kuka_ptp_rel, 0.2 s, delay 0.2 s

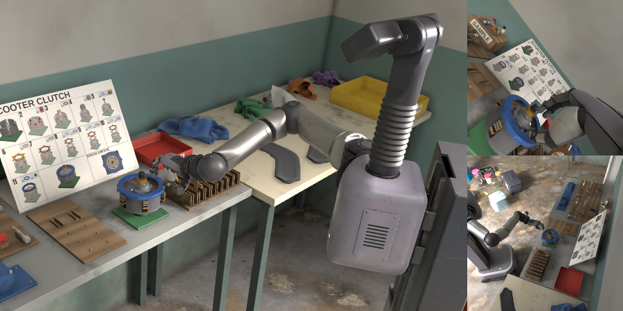R joints 91 55 76 114 18 85 -78, 574 -223 154, 42 -25 -87, 75 -45 49, 27, tips 13 20 105, 20 59 105, 5 60 105, -8 34 56. Torso joints 760. Base. Camera 219 1015 919, 12 -88 -47, -98 -18 10

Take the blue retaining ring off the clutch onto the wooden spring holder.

PTP_REL {A1 -1.00, A2 -0.50, A3 -1.07, A4 -1.02, A5 -2.21, A6 -0.42, A7 1.41}
GRIP(19.6)
SET_thumb({thumb_x -0.5, thumb_y -5.3, thumb_z 2.0})
SET_index({index_x 0.4, index_y 3.0, index_z 0.9})
SET_middle({middle_x 0.0, middle_y 2.1, middle_z 1.5})
SET_ring({ring_x 0.1, ring_y -0.5, ring_z -1.0})
